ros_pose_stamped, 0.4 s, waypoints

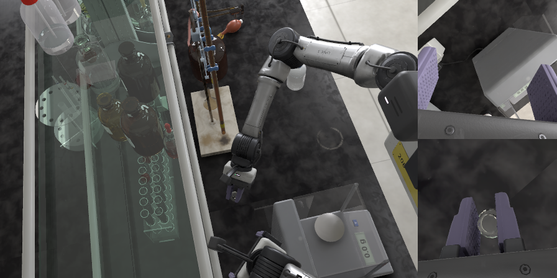R 488 -196 98, 39 58 -72, 83 -56 1, 19. L 496 83 456, 16 -37 -91, -75 -65 13, 94. Camera 526 268 1372, 0 -47 -88, -97 20 -11
right_pose: {position: {x: 0.4884, y: -0.1960, z: 0.0979}, orientation: {x: -0.817, y: -0.437, z: -0.334, w: 0.174}}
right_gripper: {position: 0.0193}
left_pose: {position: {x: 0.4958, y: 0.0832, z: 0.4558}, orientation: {x: 0.897, y: -0.392, z: 0.151, w: 0.141}}
left_gripper: {position: 0.0940}

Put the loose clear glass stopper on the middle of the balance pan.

right_pose: {position: {x: 0.3453, y: -0.1803, z: 0.1281}, orientation: {x: -0.754, y: -0.540, z: -0.303, w: 0.221}}
right_gripper: {position: 0.0013}
left_pose: {position: {x: 0.4958, y: 0.0834, z: 0.4563}, orientation: {x: 0.897, y: -0.392, z: 0.151, w: 0.140}}
